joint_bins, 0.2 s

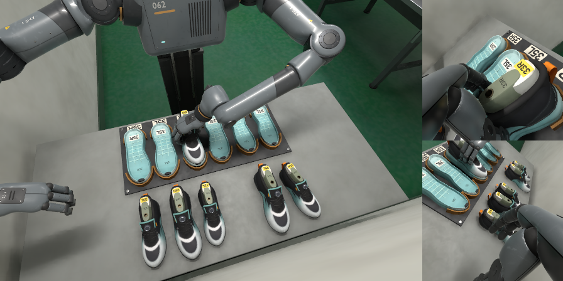R joints 33 79 -32 63 -67 91 82, 514 -465 233, -1 -14 -99, 9 99 -14, 73, tips 17 2 123, 28 91 125, 6 91 125, -17 91 121. L joints 66 45 -92 111 -104 33 165, 318 -63 77, 1 1 -100, 4 100 1, 51, tips 17 -12 123, 27 -80 125, 6 -80 124, -15 -79 121. Torso joints 738. Base. Camera 755 -109 796, -47 15 -87, 29 96 1

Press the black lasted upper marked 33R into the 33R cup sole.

128 128 128 128 128 128 128 193 128 128 128 128 128 128 128 128 128 128 128 128 125 126 127 124 127 126 126 97 126 144 134 129 119 130 128 122 130 128 125 129 128 128 128 128
